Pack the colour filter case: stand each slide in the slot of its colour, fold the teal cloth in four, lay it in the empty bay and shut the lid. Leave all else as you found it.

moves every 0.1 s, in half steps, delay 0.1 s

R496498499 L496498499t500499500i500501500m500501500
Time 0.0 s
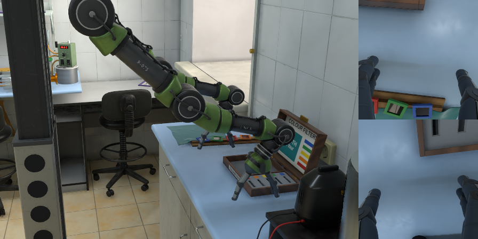C519 R567675567500600500597500523126t500425646i512574647m488574647e504589553 L541675675500600500403500478126t500575645i512426647m488426647e479589660

R512494494502500490500 L510492517505516489500t500491500i500509500m500509500
R534490483508500471500 L529484545516538474500t500488500i500512500m500512500
R546484469511502456500 L534472570526562462500t500489500i500511500m500511500
R542478461512502452500 L521456585534574463500t500489500i500511500m500511500
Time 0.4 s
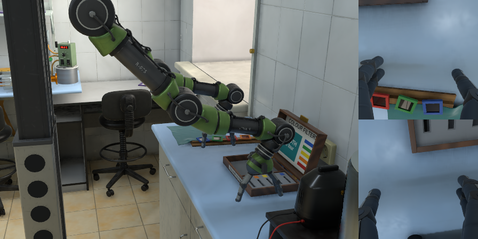C519 R571674566510600503597490523126t500425646i512574647m488574647e502591552 L545674680509599504401510491113t500566646i512436647m488436647e477591660

R527472455512502452500 L482448592537572472500t500489500i500511500m500511500
R508470454511500454500 L436448594535564485500t500489500i500511500m500511500
R477474457508500457500 L394460585527548497500t500489500i500511500m500511500
R442478461507500466500 L369472572519532504500t500489500i500511500m500511500
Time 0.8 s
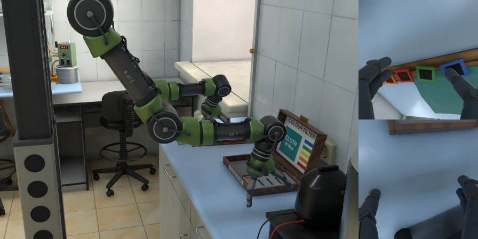C519 R576670558537592510590461520126t500425646i512574647m488574647e488603545 L541666696529595515409522535088t500553646i512448647m488448647e461603658

R413484468504502476500 L355484557509518509500t500489500i500511500m500511500
R398490478504502483500 L349494545505510511500t500496500i500503500m500503500
R393496486 L347498537499504512500t500484498i500513499m500513499
R391500492 L348500532496502512500t500496500i500503500m500503500
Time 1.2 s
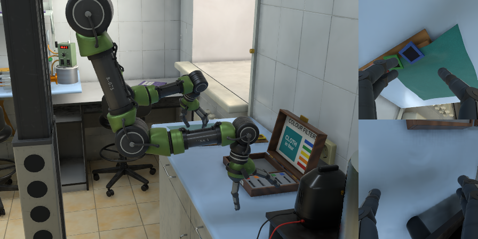C519 R562667553551585512583448518126t500425646i512574647m488574647e465612541 L516663706526595517413516547067t500543646i512458647m488458647e440612655

R389502498 L348500528494500513500t500484497i500513498m500513498
R390502503502498501500 L348500525494502513500t500505500i500497500m500497500
R391502506 L347498522496504512500i500497500m500497500
R390500511 L346496524496506512500
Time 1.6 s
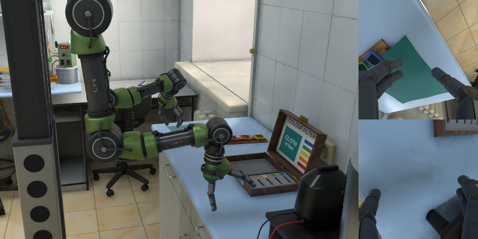C519 R542667553551585513583447518126t500425646i512574647m488574647e445616538 L489663711520597513413512548051t500534645i512465646m488465646e423615650

R396500512499500502500 L348492525500508514500
R406500512497500500500 L350488526501512516500
R423498509 L369488523503512517500
R440498509498498499500 L400488518502510514500
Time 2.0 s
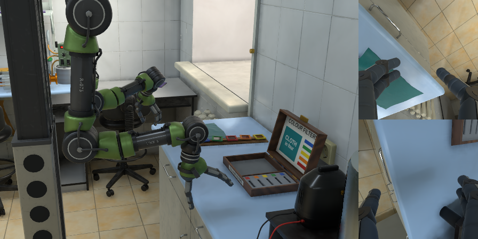C519 R525667555551585512583448519126t500425646i512574647m488574647e428615536 L462662715513599511415505553061t500540645i512462646m488462646e410616641

R459498506 L439492511503506510500
L471496504
hold
R499500502
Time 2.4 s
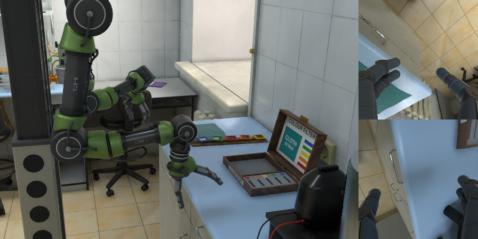C519 R518667556551585512583447520126t500425646i512574647m488574647e420614533 L451660717508599511417500556061t500540645i512462646m488462646e407615635

hold
hold
B500502496
B501506487
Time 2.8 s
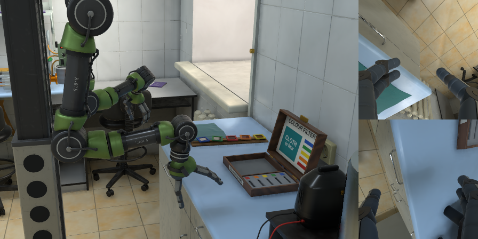C519 R518667556551585512583448519126t500425646i512574647m488574647e420614533 L452660717508599512417500556061t500540645i512462646m488462646e406615635

B501511474
B502517461
R498498503 B503522449
B504526440
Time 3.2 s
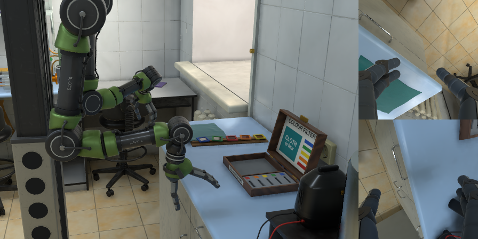C519 R514667551552585508584448512126t500425646i512574647m488574647e416614537 L463660718509599511423500563061t500540645i512462646m488462646e409615639

B504529433
B505532427
B505533424
B505533424
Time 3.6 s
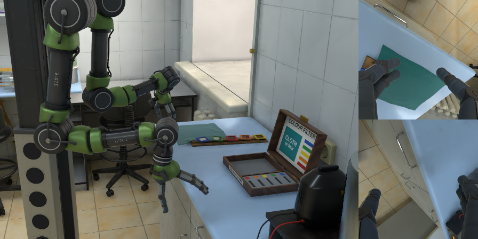C519 R504667544552585497585448494126t500425646i512574647m488574647e405614549 L488660717511599509437500578061t500540645i512462646m488462646e419615651

B505532426
B505530430
B504527436
B503523445
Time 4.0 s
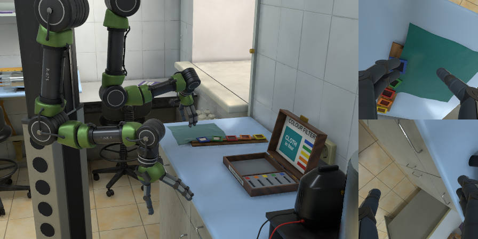C519 R492667538550585485582448476126t500425646i512574647m488574647e396614564 L514661711513599506455500590061t500540645i512462646m488462646e432615661

B503519456
B502514468
B501508480
hold
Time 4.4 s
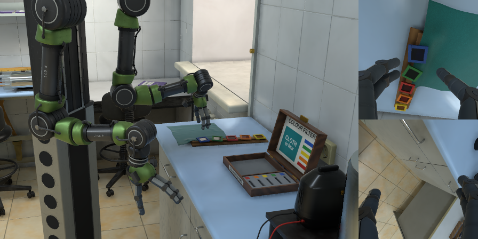C519 R485667536548585479578448467126t500425646i512574647m488574647e393614574 L528661705513599505467500594061t500540645i512462646m488462646e442615665

hold
hold
hold
hold
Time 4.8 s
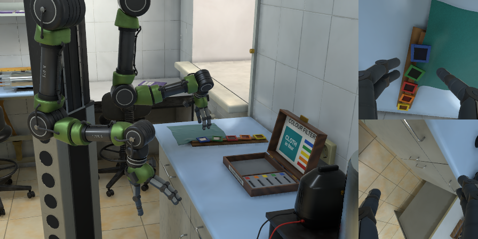C519 R484667535548585479578448466126t500425646i512574647m488574647e392614575 L528660703513599505467500594061t500540645i512462646m488462646e443615665

hold
R499502502 L499502502
R497512500e500514500 L497512500e500514500
R497530500e500530500 L498528499e500530500
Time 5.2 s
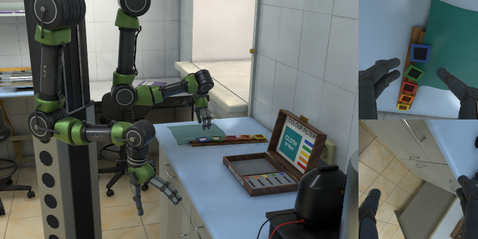C519 R485667535548585479578448466126t500425646i512574647m488574647e392614575 L528661704513599505467500594061t500540645i512462646m488462646e443615665

R498542499e500544500 L498542499e500546500
R498544499e500548500 L498544499e500548500
R500534500e500536500 L499534502e500536500
hold
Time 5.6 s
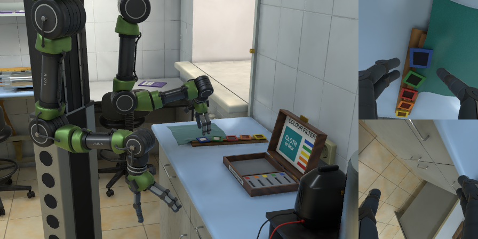C519 R485675535548585479578448466126t500425646i512574647m488574647e392620575 L528668704513599505467500594061t500540645i512462646m488462646e443621665

R499504502
hold
hold
L492512501500498500500
L488524504
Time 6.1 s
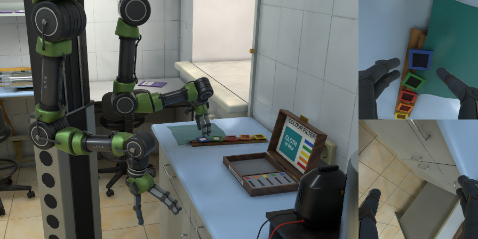C519 R485676535548585479578448466126t500425646i512574647m488574647e392622575 L528669704513599505467500594061t500540645i512462646m488462646e443624665

L487534505
L490536503500498500500t500499500i500501500m500501500
L493536503t500496500i500503500m500503500
L496534502t500497500
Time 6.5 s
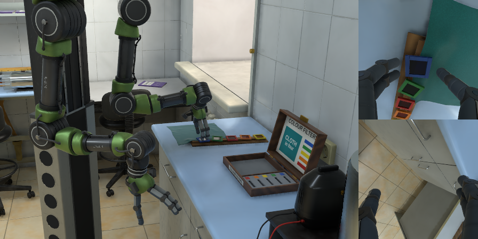C519 R485676535548585479578448466126t500425646i512574647m488574647e392622575 L526675704513599505466500594061t500540645i512462646m488462646e441623665

L497524500t500497500
L500514500t500494500i500505500m500505500
L498506499t500495500i500505500m500505500
L499504502t500495500i500505500m500505500
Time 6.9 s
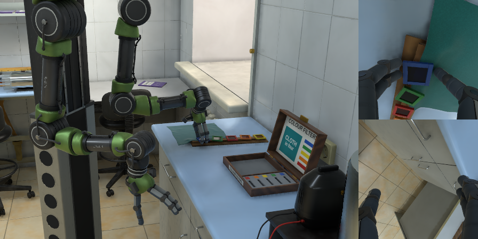C519 R485676535548585479578448466126t500425646i512574647m488574647e392622575 L526679704513599505466500594052t500535645i512466646m488466646e441623665

Lt500495500i500505500m500505500
Lt500499500i500501500m500501500
L498500499t500496499i500503499m500503499
Lt500492498i500507499m500507499
Lt500489498i500509499m500509499
Li500508499m500508499
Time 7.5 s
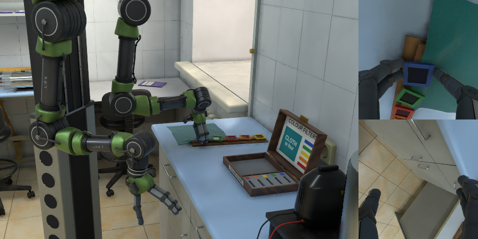C519 R485676535548585479578448466126t500425646i512574647m488574647e392622575 L526680704513599505466500594046t500532645i512469646m488468646e441623665

hold
L497500500i500508498m500508498
hold
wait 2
L497484500
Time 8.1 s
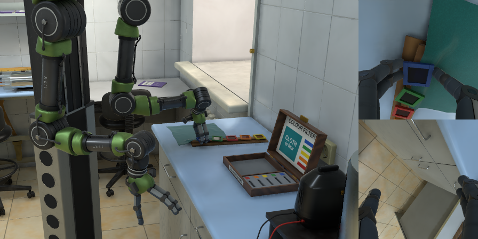C519 R485676535548585479578448466126t500425646i512574647m488574647e392622575 L526680704513599505466500594045t500531645i512469646m488469646e441623665

L502466497503504500500
L524440480513526499500
L548426456526550498500
L567430432538568495500
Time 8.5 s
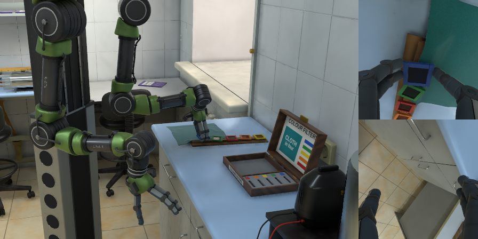C519 R485676535548585479578448466126t500425646i512574647m488574647e392622575 L527675704513599507470498595045t500531645i512469646m488469646e440623665

L570442417546576491500
L569458409548578487500
L567468408549576486500
L566478407550574484500
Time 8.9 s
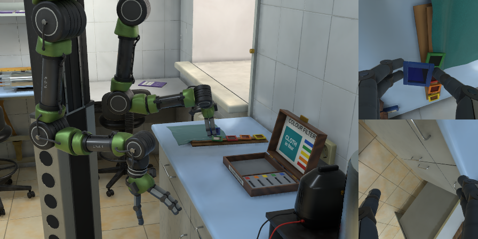C519 R485676535548585479578448466126t500425646i512574647m488574647e392622575 L540664691524594524512473595045t500531645i512469646m488469646e439623670

L567486408550572484500
L570492410553570484500
L575496411556568486500
L579502409560568491500
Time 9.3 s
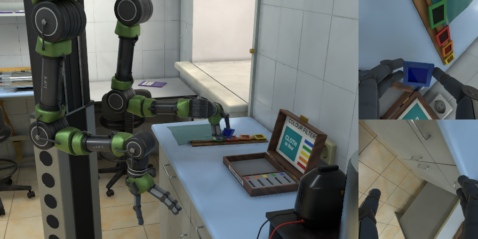C519 R485676535548585479578448466126t500425646i512574647m488574647e392622575 L552660675545581537545443568045t500531645i512469646m488469646e439623675

L580504407564566496500
L582506404569564499500
L582508401572560502500
L580510400574558503500
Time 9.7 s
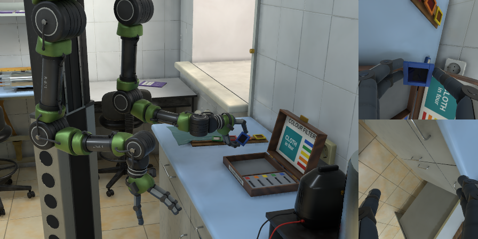C519 R485676535548585479578448466126t500425646i512574647m488574647e392622575 L567660658564563543562424519045t500531645i512469646m488469646e447624673

L580512397577556505500
L575512396579554506500
L573512392580552507500
L567514391581550506500
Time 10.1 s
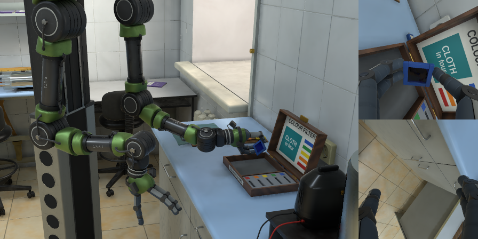C519 R485676535548585479578448466126t500425646i512574647m488574647e392622575 L582661640578544544561430462045t500531645i512469646m488469646e458624667

L565516389581548506500
L560520390583546504500
L556520393581544503500
L544522409569538502500
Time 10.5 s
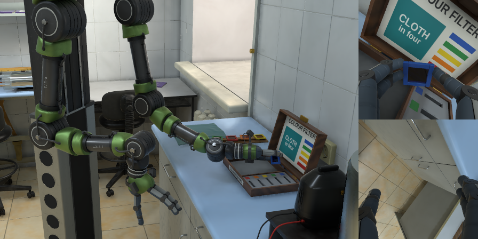C519 R485676535548585479578448466126t500425646i512574647m488574647e392622575 L594663619589525537545463419045t500531645i512469646m488469646e470623658

L534522431554530504500
L519520459533518501500
L509516477519510501500
hold
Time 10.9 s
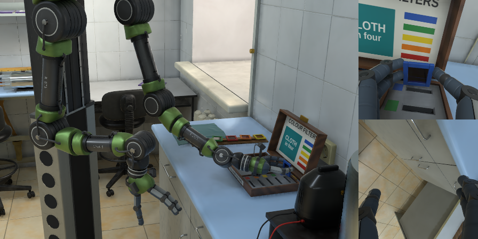C519 R485676535548585479578448466126t500425646i512574647m488574647e392622575 L601667605595515527528497404045t500531645i512469646m488469646e480620651

hold
hold
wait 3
L500498503
hold
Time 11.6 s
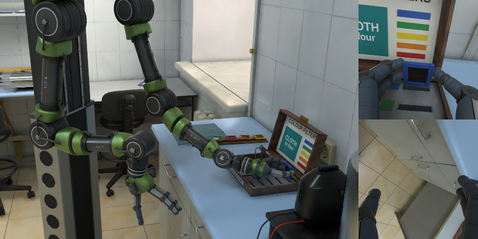C519 R485676535548585479578448466126t500425646i512574647m488574647e392622575 L602668604596514526526500403045t500531645i512469646m488469646e481619650

hold
hold
L497504500
L496508499
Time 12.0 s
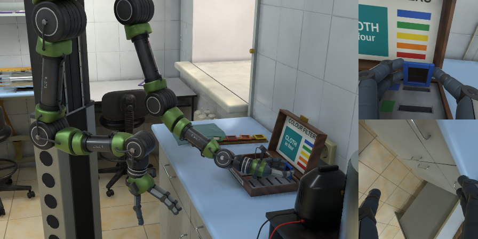C519 R485676535548585479578448466126t500425646i512574647m488574647e392622575 L602668604596514526526500403045t500531645i512469646m488469646e482619650

L496510499501498498500
L497510500
L497512500
L497510500i500506499m500510498
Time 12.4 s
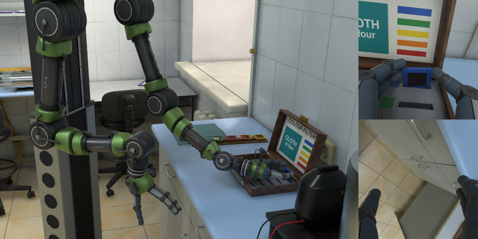C519 R485676535548585479578448466126t500425646i512574647m488574647e392622575 L601671604595513527527500404037t500527644i512474645m488471646e483618649

L499512502t500495499i500504500m500506500
L502510501t500497499m500505500
Lt500499500i500500501m500503500
L499502502t500501501m500502500
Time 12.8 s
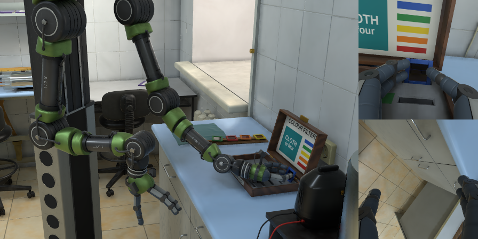C519 R485676535548585479578448466126t500425646i512574647m488574647e392622575 L602673604595513527527500404027t500521643i512478645m488476646e484618648

Lt500507502i500495501m500497501
Lt500506502m500496501
Li500496501m500496501
Lm500497501
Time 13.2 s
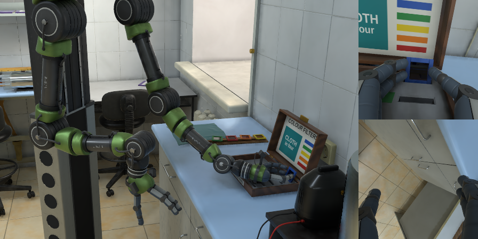C519 R485676535548585479578448466126t500425646i512574647m488574647e392622575 L601673604595513527527500404036t500527645i512474646m488473646e485617647

Lt500502500i500498500
L499498502499500502500t500510500i500490500m500491500
L499498502498500506500t500511500i500489500m500490500
L499498502499500509500
L499496502499500509500
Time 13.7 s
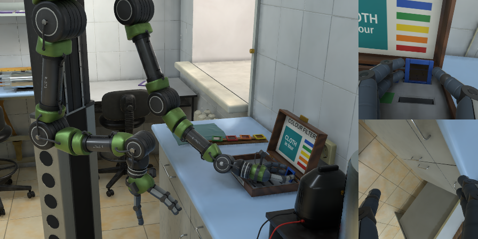C519 R485676535548585479578448466126t500425646i512574647m488574647e392622575 L602673604595515527527500404051t500535646i512467647m488466647e484618648

L502496501499500509500
L504496501498500510500
L509496501496500512500
L513496502497500515500t500499500i500501500m500501500
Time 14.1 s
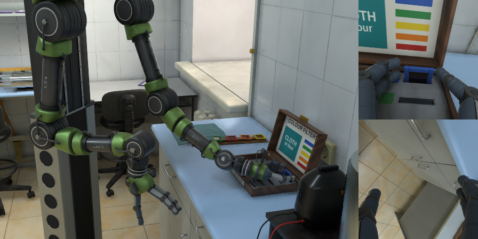C519 R485676535548585479578448466126t500425646i512574647m488574647e392622575 L602673604594521526527501404059t500539646i512462647m488462647e483618649

L515496503497500515500
L514496500498500513500t500498500i500502500m500502500
L510496500498500510500t500497500i500502500m500503500
L507496500t500499500i500501500m500501500
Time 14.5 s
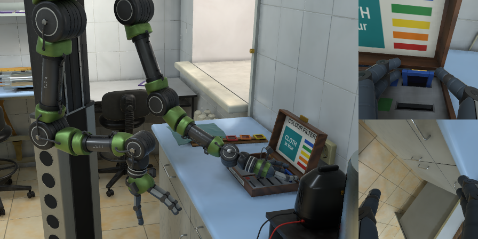C519 R485676535548585479578448466126t500425646i512574647m488574647e392622575 L605673604592529526527501404058t500538646i512463647m488463647e484618649

L502498501498500503500
hold
L499498502
Lt500498500i500502500m500502500
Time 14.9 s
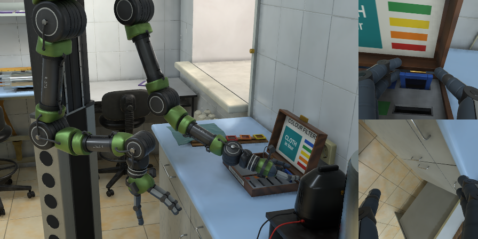C519 R485676535548585479578448466126t500425646i512574647m488574647e392622575 L606673604591532526527501404056t500537646i512464647m488464647e484618649

Lt500495500i500505500m500505500
hold
Lt500495500i500505500m500505500
Lt500495500i500505500m500506500
Lt500498500i500501500m500502500
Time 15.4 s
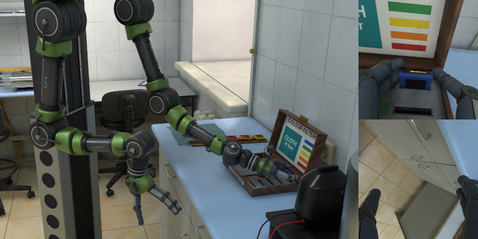C519 R485676535548585479578448466126t500425646i512574647m488574647e392622575 L606673604591532526527501404047t500532646i512468647m488468647e484618649

Lt500494499i500504499m500505499
Lt500499500i500501500m500501500
Lt500496499i500504499m500504499
Lt500501500i500501500m500501500
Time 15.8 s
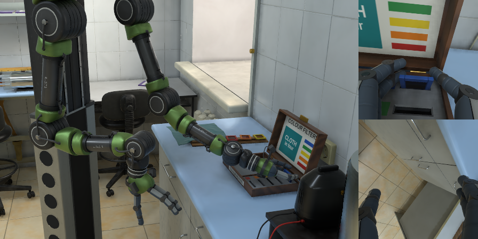C519 R485676535548585479578448466126t500425646i512574647m488574647e392622575 L606673604591532526527501404038t500527645i512472646m488473647e484618649

Lm500501500
Lm500499500
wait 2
Lt500507500i500494500m500494500
Lt500510500i500491500m500491500
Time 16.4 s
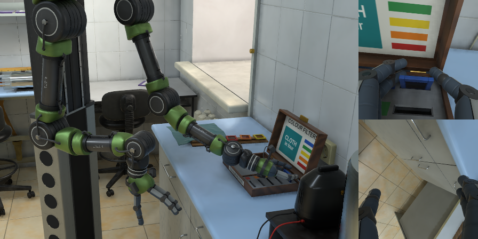C519 R485676535548585479578448466126t500425646i512574647m488574647e392622575 L606673604591532526527501404038t500528645i512473646m488473647e484618649

hold
hold
hold
hold
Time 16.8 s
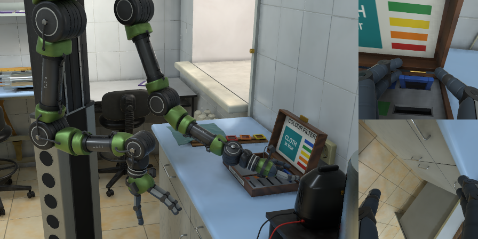C519 R485676535548585479578448466126t500425646i512574647m488574647e392622575 L606673604591532526527501404056t500537645i512465646m488464647e484618649

L496494502501500498500t500502500i500497500m500498500
L496486502502502490500
L494474501504502481500m500498500
L491460499506502475500
L486454510497498476500t500501500m500498500
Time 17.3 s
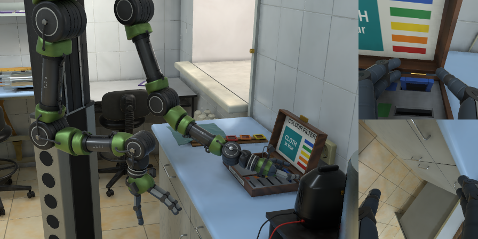C519 R485676535548585479578448466126t500425646i512574647m488574647e392622575 L606671604593527526526501404059t500539645i512462646m488463646e484618650

L476456549475484487500
L466466591448470498500
L458476619431460505500
L452484630422454506500
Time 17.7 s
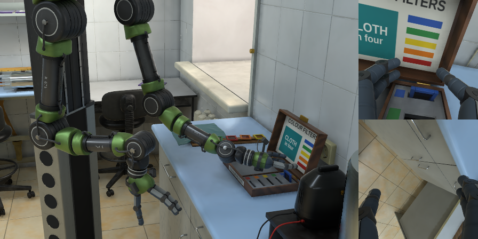C519 R485676535548585479578448466126t500425646i512574647m488574647e392622575 L602664611593522530534487407061t500540645i512462646m488461646e477621654

L447488631421452505500
L444490629421450505500
L439490626422448504500
L434488622423446502500
